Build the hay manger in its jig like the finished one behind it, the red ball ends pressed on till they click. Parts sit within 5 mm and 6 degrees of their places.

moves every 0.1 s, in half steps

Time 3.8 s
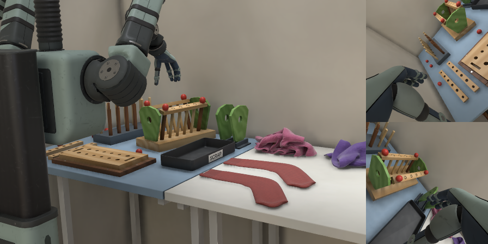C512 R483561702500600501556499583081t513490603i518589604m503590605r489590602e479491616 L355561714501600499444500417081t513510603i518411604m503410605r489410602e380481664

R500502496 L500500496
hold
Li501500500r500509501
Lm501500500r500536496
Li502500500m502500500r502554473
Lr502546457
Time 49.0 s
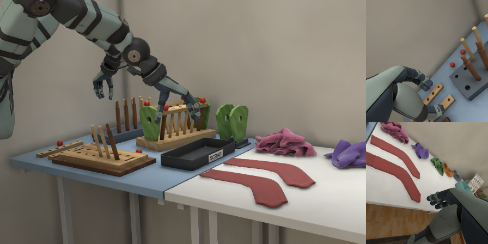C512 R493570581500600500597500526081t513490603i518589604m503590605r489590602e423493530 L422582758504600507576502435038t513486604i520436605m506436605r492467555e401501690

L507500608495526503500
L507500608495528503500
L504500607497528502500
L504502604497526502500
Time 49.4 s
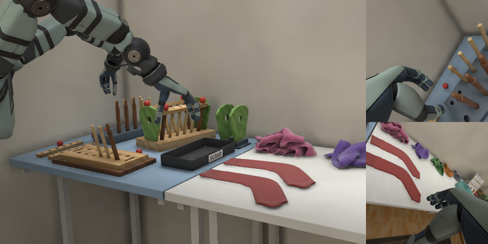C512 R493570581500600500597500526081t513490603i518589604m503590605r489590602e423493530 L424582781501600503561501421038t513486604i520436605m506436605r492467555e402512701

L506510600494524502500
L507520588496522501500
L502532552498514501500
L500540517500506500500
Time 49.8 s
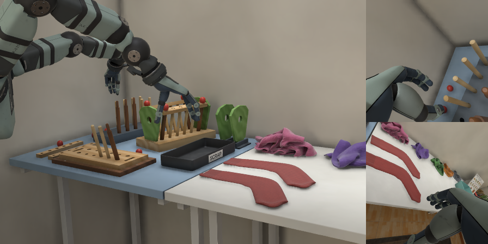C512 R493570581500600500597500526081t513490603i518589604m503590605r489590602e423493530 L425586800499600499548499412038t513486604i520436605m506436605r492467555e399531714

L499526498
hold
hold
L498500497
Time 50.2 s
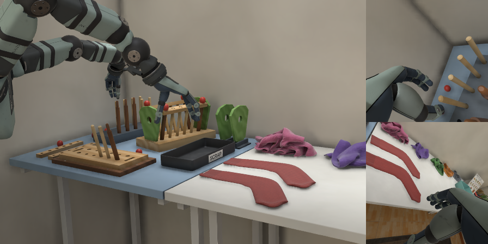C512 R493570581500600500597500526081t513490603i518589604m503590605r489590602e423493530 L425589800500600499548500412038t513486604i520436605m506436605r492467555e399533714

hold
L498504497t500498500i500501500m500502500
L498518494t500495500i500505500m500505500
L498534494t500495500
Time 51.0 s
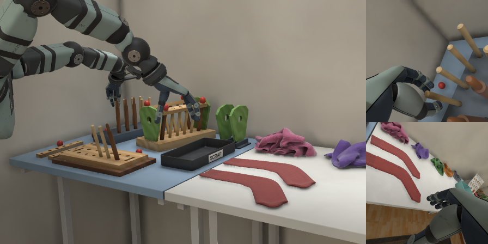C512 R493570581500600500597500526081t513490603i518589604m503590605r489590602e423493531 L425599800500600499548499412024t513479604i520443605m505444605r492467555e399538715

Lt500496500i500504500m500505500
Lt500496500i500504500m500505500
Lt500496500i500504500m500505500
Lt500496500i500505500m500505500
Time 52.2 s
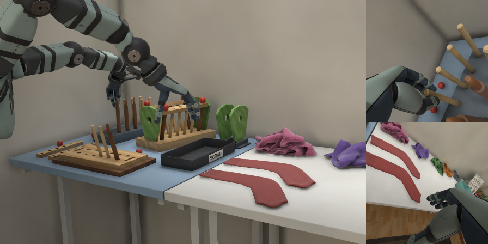C512 R493570581500600500597500526081t513490603i518589604m503590605r489590602e423493531 L425599800500600499548499412005t513471604i520452605m505455605r492467554e399538715

Lt501493499m500503499
Lr500500498
L497498495i498506498r500500498
L497498492
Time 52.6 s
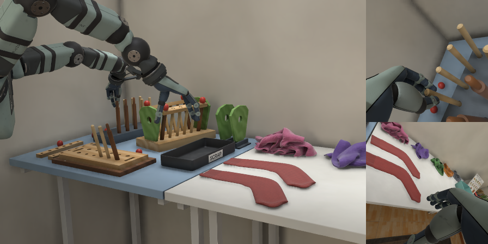C512 R493570581500600500597500526081t513490603i518589604m503590605r489590602e423493531 L425599800500600499548499412003t513470605i520452606m505457605r492467551e399538715

L497498492
Li499505498m500501500r500499499
hold
hold
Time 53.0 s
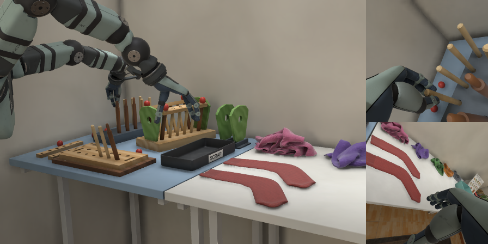C512 R493570581500600500597500526081t513490603i518589604m503590605r489590602e423493531 L425598799500600499548499412003t513470605i520451606m505457605r492466550e400537714

L498482497t501492497i499507497r500499499
L498462497t501490497i498508498m500502499
L497446495i498508497r500499498
L492440489500498500500t501490497i498509498m500503499
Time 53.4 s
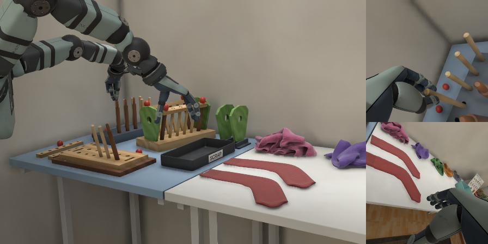C512 R493570581500600500597500526081t513490603i518589604m503590605r489590602e423493531 L425591799500600499548499412003t513469605i520451606m505457605r492465549e399532714

L484446463503490498500i498509497
L472458432505482497500
L464474410505478497500e504398439
L460492401505476497500
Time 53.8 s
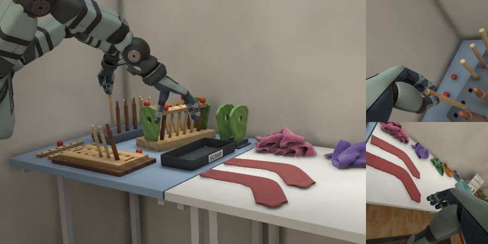C512 R493570581500600500597500526081t513490603i518589604m503590605r489590602e423493530 L419582784503600503559501419002t513470605i520452606m505458605r492464548e400512704

L459500399502474496500
L460504401502474496500
L462504400502472496500
L467502396504472495500
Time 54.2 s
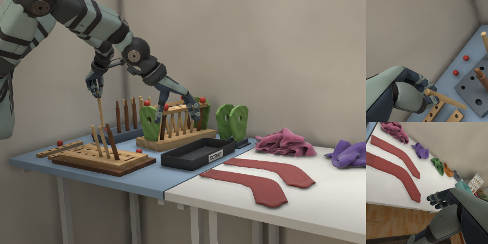C512 R493570581500600500597500526081t513490603i518589604m503590605r489590602e423493531 L412582765505600506572501431002t513470605i520452606m505458605r492464547e396498694

L473502395504474495500
L477504394502474496500
L483504395501472494500
L486502395503472493500
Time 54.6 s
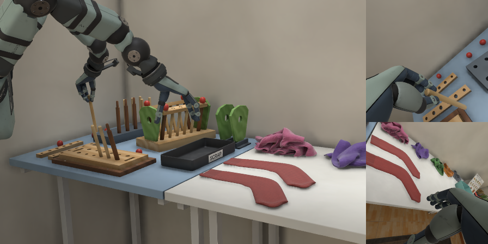C512 R493570581500600500597500526081t513490603i518589604m503590605r489590602e423493531 L408582740508599511586499449002t513470605i520452606m505458605r492464547e391489686

L490502395503474493500m500501499r500499499
L495504394501474494500
L500504395500474493500
L505502394502474492500
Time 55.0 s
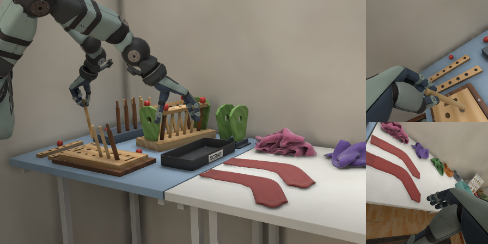C512 R493570581500600500597500526081t513490603i518589604m503590605r489590602e423493531 L407582717511598515594495466003t513470605i520452606m505457605r492463547e388484680

L506502396502474492500
L506504396502474492500
L509512404500474493500
L509522418500478493500
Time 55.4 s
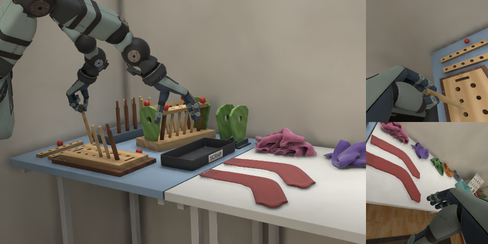C512 R493570580500600500597500526081t513490603i518589604m503590605r489590602e423493531 L409583695513597519598490484003t513470605i520452606m505457605r492463547e387483677

L507536454499486496500
L505542489
L502528503
hold
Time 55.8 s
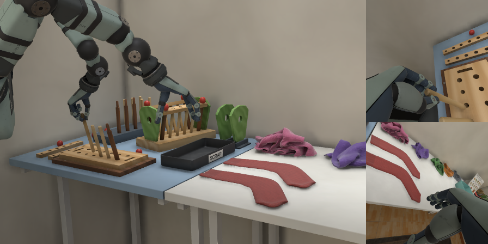C512 R493570581500600500597500526081t513490603i518589604m503590605r489590602e423493531 L410589692513597520599489488003t513470605i520452606m505457605r492463547e391486679

hold
hold
Lt500490496m500501500
hold
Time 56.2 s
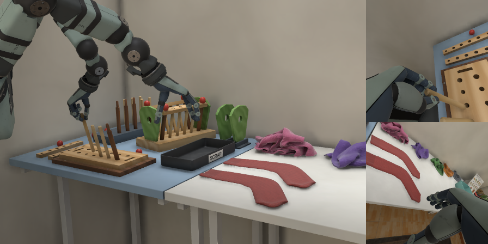C512 R493570581500600500597500526081t513490603i518589604m503590605r489590602e423493531 L410589692513597520599489488003t513470605i520452606m505457605r492463547e391486679

L499504503
L499504506
L498504504
hold
hold
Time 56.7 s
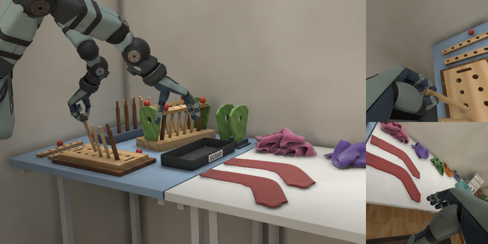C512 R493570581500600500597500526081t513490603i518589604m503590605r489590602e423493531 L410590693513597520599489488003t512469604i520452606m505457605r492463547e392487679

L499506498502500503500
L499512498503498508500
L501516497504498509500
L502514499503498508500
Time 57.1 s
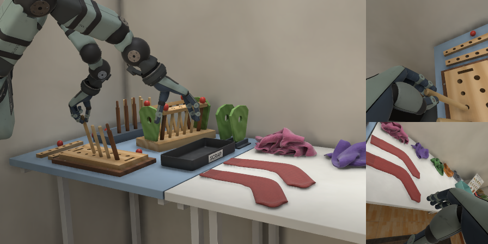C512 R493570581500600500597500526081t513490603i518589604m503590605r489590602e423493531 L411591692508597522599494489003t512469604i520452606m505457605r492463547e395489677

hold
L496504501501498502500
hold
hold
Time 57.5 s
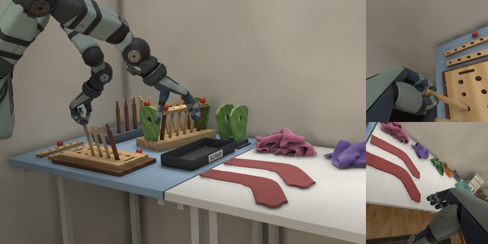C512 R493570581500600500597500526081t513490603i518589604m503590605r489590602e423493531 L410592692506597523599496490003t512469604i520452606m505457605r492463547e397490677

hold
L498504501t502491497i498510496m500501500
L498506504
L498510504
L498512504
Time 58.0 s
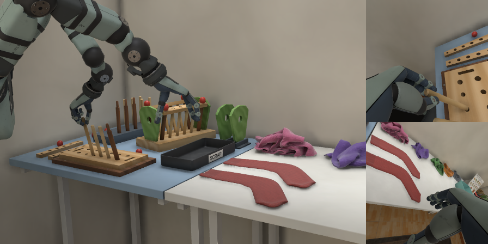C512 R493570581500600500597500526081t513490603i518589604m503590605r489590602e423493531 L411593693506597523599496490003t512470604i520452606m505457605r492463547e398491677

L499512503
L499512503
L498512501
L498512501
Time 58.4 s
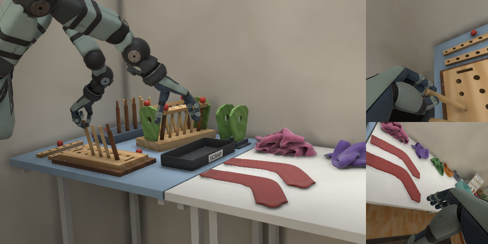C512 R493570581500600500597500526081t513490603i518589604m503590605r489590602e423493531 L411596693506597523599496490003t512470604i520452606m505457605r492463547e399492678

L499512503
L499512503
L499512503
L498512501
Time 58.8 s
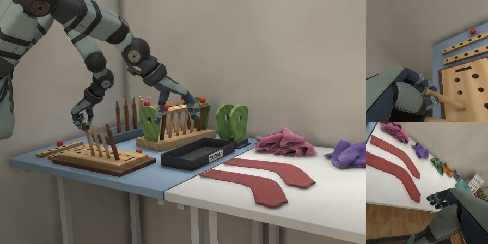C512 R493570581500600500597500526081t513490603i518589604m503590605r489590602e423493531 L411598694506597523599496490003t512470604i520452606m505457605r492463547e401494678

L498510501
L499510503
hold
L497502499
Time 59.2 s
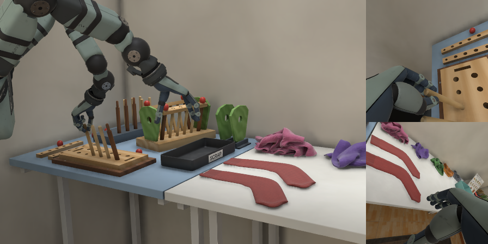C512 R493570581500600500597500526081t513490603i518589604m503590605r489590602e423493531 L411599694506597523599496490003t512470604i520452606m505457605r492463547e402495679

hold
hold
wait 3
L498500501t501492498i499507497
Lt501497499i500503499
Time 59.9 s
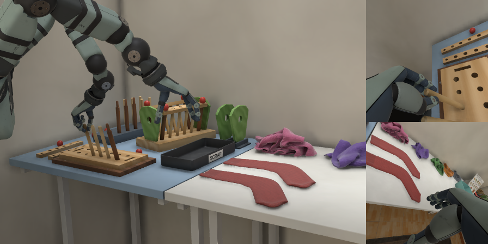C512 R493570581500600500597500526081t513490603i518589604m503590605r489590602e423493531 L411599694506597523599496490003t512470604i520452606m505457606r492463547e401495679

L497500499t500501500i499500500m500499500
L496496498i499499500
L495484496t500501500
L494472495i500499500m500498500
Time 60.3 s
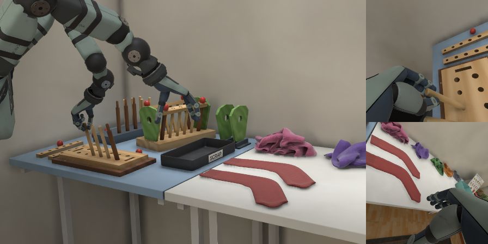C512 R493570581500600500597500526081t513490603i518589604m503590605r489590602e423493531 L411597694506597523599496490006t512472604i520450606m505456606r492463547e400493678

L492456491t500502500i500498500m500497500
L492444496500504500500t500506500i500494500m500492500r500501502
L498444528501516504500t500509500i500491499m500487500r500502505
L504456565498530508500t500511500i500490499m500485500r500503505
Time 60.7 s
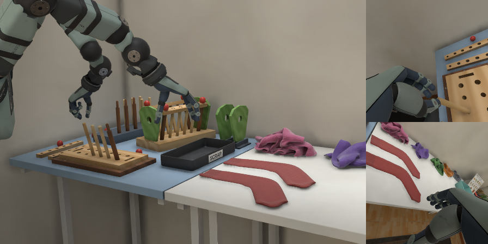C512 R493570581500600500597500526081t513490603i518589604m503590605r489590602e423493531 L410586695506597522599497485017t512477604i520446606m505449605r492465548e393486674

L513476593497538509500t500511500i500490500m500486500r500502506
L521492607495542511500t500507500
L522500612496546512500t500503500r500500503
L520500613497546509500i500499500
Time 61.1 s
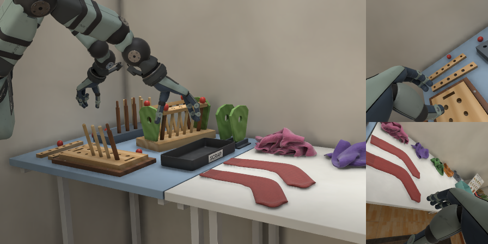C512 R493570581500600500597500526081t513490603i518589604m503590605r489590602e423493531 L415582717504598517589504455038t512486604i520436606m505436605r492467554e396488672

L519500611498546508500r500500501
L519502611498546508500
L519502611496546508500
L520502613496546508500
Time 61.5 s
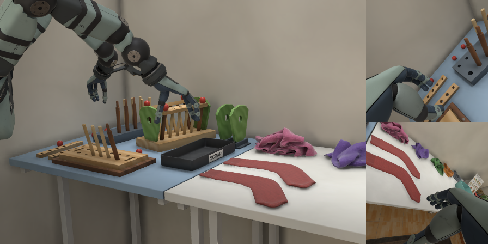C512 R493570581500600500597500526081t513490603i518589604m503590605r489590602e423493531 L419582741503599513569507428038t512486604i520436606m505436605r492467555e399492678

L520502613496546505500
L522502612496546505500
L520502610496546505500
L520500610496546505500
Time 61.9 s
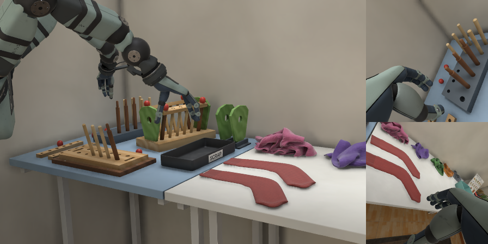C512 R493570581500600500597500526081t513490603i518589604m503590605r489590602e423493531 L424582765502600508540507409038t512486604i520436606m505436605r492467555e399498690

L520500610495546503500
L520502610494546502500
L520504610494544502500
L521504607494544502500
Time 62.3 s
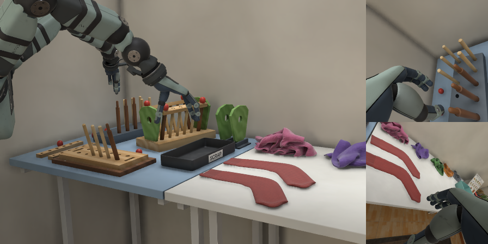C512 R493570581500600500597500526081t513490603i518589604m503590605r489590602e423493530 L429582786501600504511503401038t512486604i520436606m505436605r492467555e395508705

L516508586496538501500
L512512567497528499500
L512512555497524499500
L505522538498518501500
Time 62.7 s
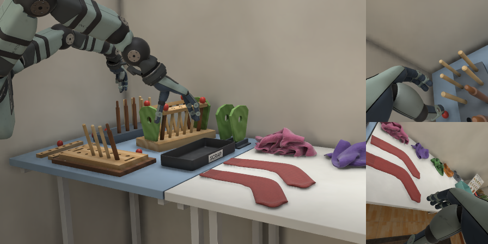C512 R493570581500600500597500526081t513490603i518589604m503590605r489590602e423493530 L433583806500600499484499401038t512486604i520436606m505436605r492467555e391525718

L498538518500510500500
L498532504
L499514498
hold
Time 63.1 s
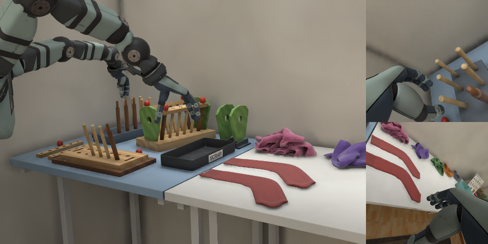C512 R493570581500600500597500526081t513490603i518589604m503590605r489590602e423493530 L433589809500600499479499402038t512486604i520436606m505436605r492467555e389534722

hold
hold
L497500495
L497504495t500498500i500503500m500502500
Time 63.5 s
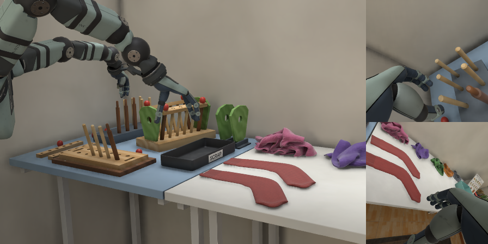C512 R493570581500600500597500526081t513490603i518589604m503590605r489590602e423493530 L433589809500600499479499402038t512486604i520436606m505436605r492467555e389534722

L497518492t500495500i500506500m500505500
L499534491m500505500
L500542493501500497500t500495500i500506500m500505500
L497540495t500496500i500506500m500505500
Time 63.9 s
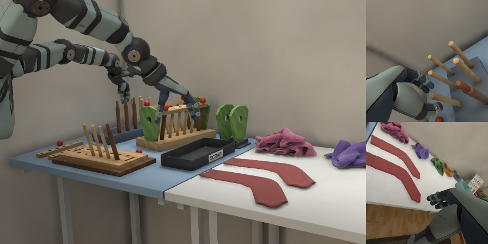C512 R493570581500600500597500526081t513490603i518589604m503590605r489590602e423493531 L433597808501600499479500402027t512481605i520443606m505441605r492467555e390536722

L495522496500500500500t500496500i500506500m500505500
L498506497t500496500i500507500m500505500
Lt500495500i500507500m500505500
Lt500495500i500507500m500505500
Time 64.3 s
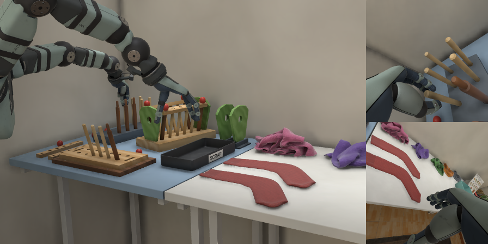C512 R493570581500600500597500526081t513490603i518589604m503590605r489590602e423493531 L433599808500600499479499402015t512476605i520451606m505447606r492467555e390538722

Lt500495500i500507500m500506500
Lt500495500i500507499m500506500
Lt500495500m500506500
hold
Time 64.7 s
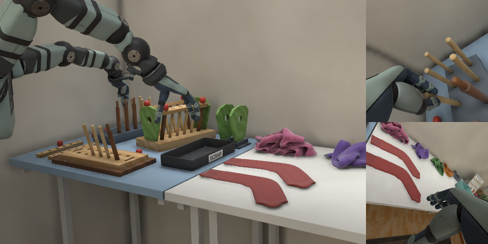C512 R493570581500600500597500526081t513490603i518589604m503590605r489590602e423493530 L433599808500600499479500402005t512473605i520457606m505453606r492467555e390538722

Lt500495498i500503499m500502498
Lt501492497i499503499m500503497r500500498
hold
Lt501492498i499504499m500506498r500500497
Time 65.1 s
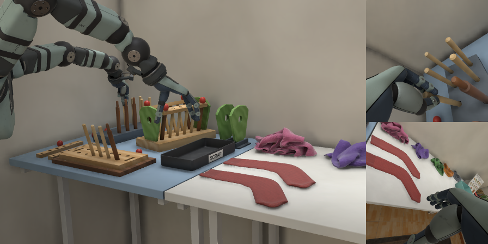C512 R493570581500600500597500526081t513490603i518589604m503590605r489590602e423493531 L433599808500600499479499402003t513471604i520458605m505452605r492466553e390538722

hold
hold
Lt500493498i499503499r500500498
hold
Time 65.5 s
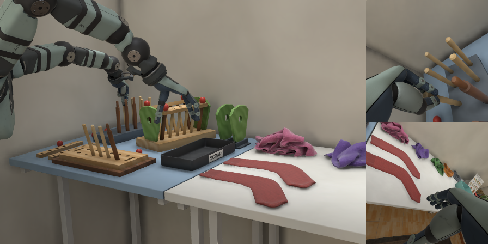C512 R493570581500600500597500526081t513490603i518589604m503590605r489590602e423493531 L433599808500600499479500402003t513471605i520460605m505453606r492466551e390538722

L498498494
L496496491i499501500r500499499
hold
hold
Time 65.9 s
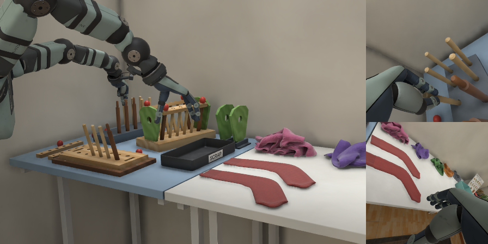C512 R493570581500600500597500526081t513490603i518589604m503590605r489590602e423493531 L433598807500600499479500402003t513471605i520459605m505453606r492466550e390536721

Lm500505498r500499499
Lt500495499i500501500m500504498
L498494497t500493498m500506497
L498476497t500492497
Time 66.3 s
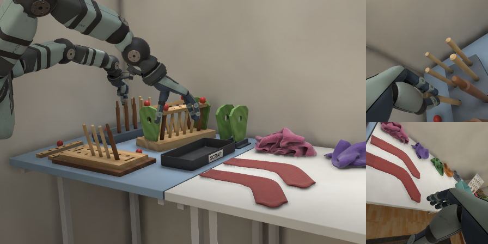C512 R493570581500600500597500526081t513490603i518589604m503590605r489590602e423493531 L433597808500600499479499402003t513471605i520459605m506453606r492465549e390536721

L499456496i500502499m499506497
L497442492500498500500
L491440484500494500500t500491498r500500499
L482456464502486499500
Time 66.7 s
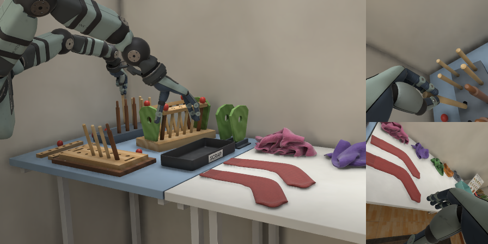C512 R493570581500600500597500526081t513490603i518589604m503590605r489590602e423493530 L432587807501600499481499402002t513471604i520460605m505453606r492465549e390527719

L471470447503478498500
L463478433503470498500m500507497r500499499
L456490419505462497500t500491497
L449498406505458497500t500490496i499502499m500508496e511426432
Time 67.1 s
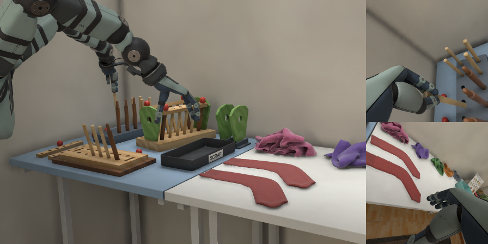C512 R493570581500600500597500526081t513490603i518589604m503590605r489590602e423493531 L424582790503600503507503400002t513470605i521459605m505452606r492464548e391507708

L448502400502456496500
L448502400502456496500
L451504398503454493500r500500499
L457504396503454493500
